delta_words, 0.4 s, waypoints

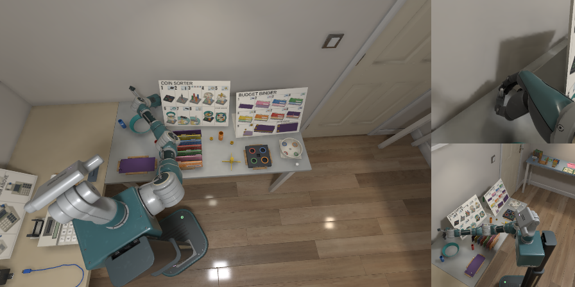R -405 1081 868, -30 85 43, 82 0 57, 32, tips 15 23 124, 23 70 126, 6 70 125, -10 40 66, -21 39 60. Base. Camera 1151, 1 89 45, 100 -1 0

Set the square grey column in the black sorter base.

R right 0 tipaway 1 close 16t500508500i500490500m500491500r500500500l500500500
